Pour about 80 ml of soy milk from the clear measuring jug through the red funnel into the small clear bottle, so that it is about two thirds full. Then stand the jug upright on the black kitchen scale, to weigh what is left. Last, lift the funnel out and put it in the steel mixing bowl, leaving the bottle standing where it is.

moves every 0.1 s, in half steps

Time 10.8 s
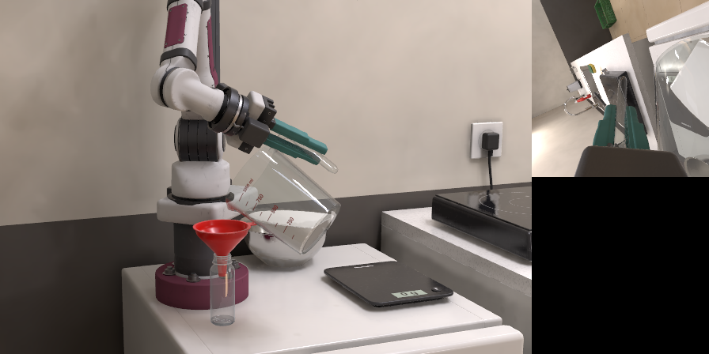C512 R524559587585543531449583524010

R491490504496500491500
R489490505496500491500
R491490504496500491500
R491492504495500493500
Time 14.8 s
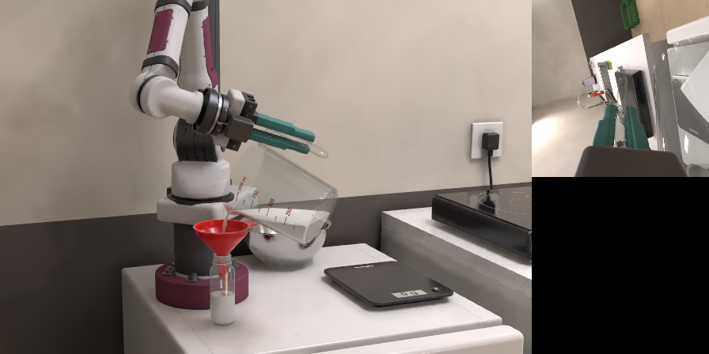C512 R520554588590532528462591518010

R498498501
R498496501499500498500
R498496501
R498496501
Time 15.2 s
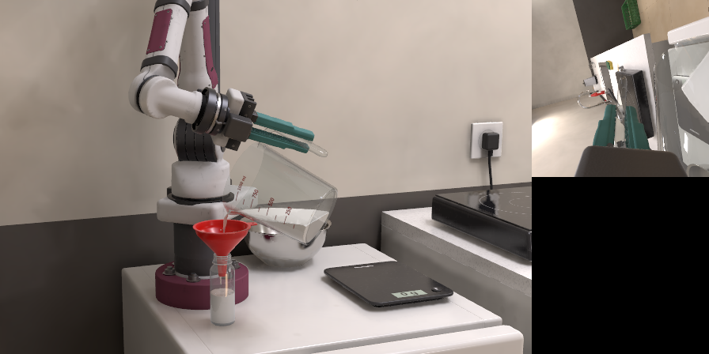C512 R520554588591532528463591518010

R498496501499500498500
hold
hold
hold
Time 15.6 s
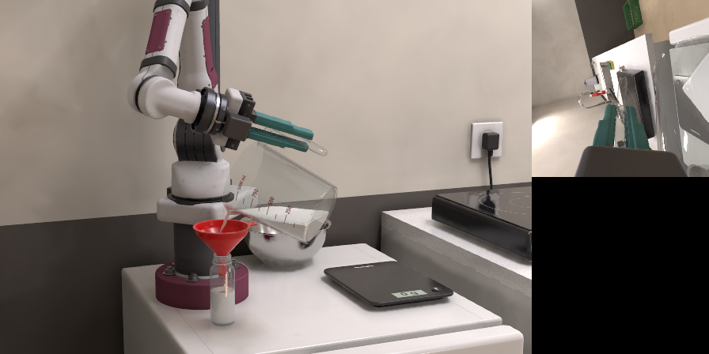C512 R519554589591531528464592517010

hold
hold
R502502499502500504500
R506506498502500506500
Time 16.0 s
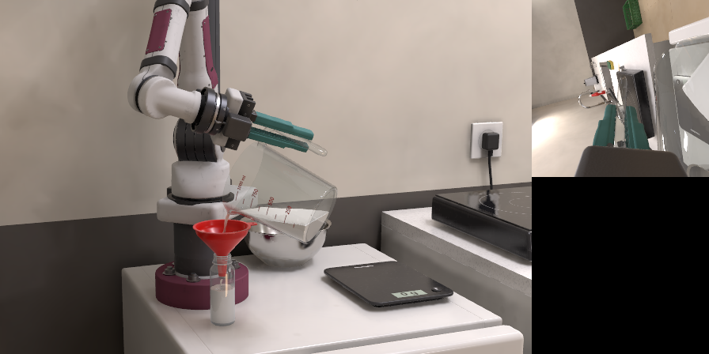C512 R520554589591532528463591518010

R509510496504500509500
R512514493507502512500
R514514492509502516500
R516514491509500516500
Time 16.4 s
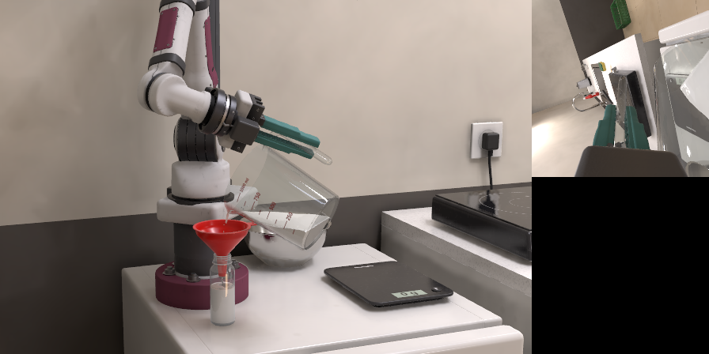C512 R522557587588538529455587522010

R513510495506500515500
R509508496504502509500
R503504497502502506500
hold
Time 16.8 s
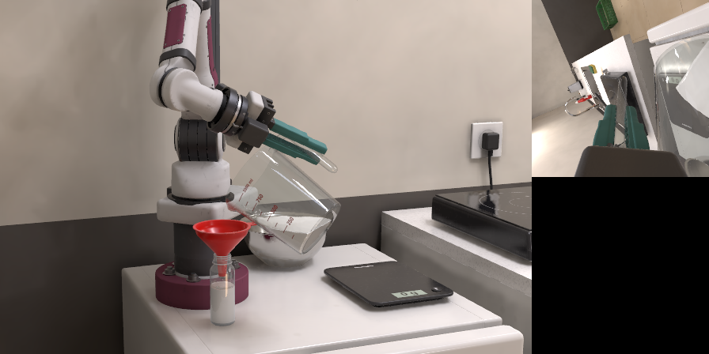C512 R524559586585543530449582525010

R500498500
hold
hold
hold
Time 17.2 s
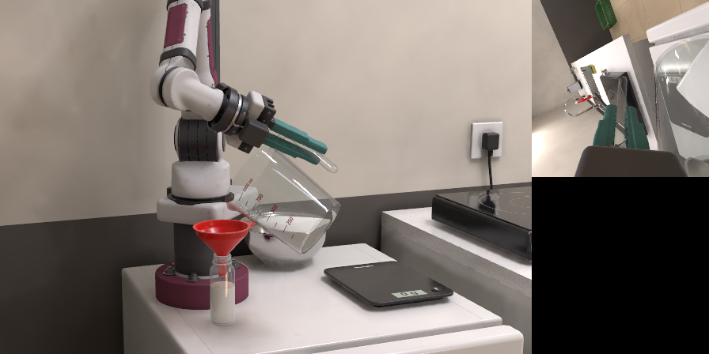C512 R524559586585544530449582525010

hold
hold
hold
hold
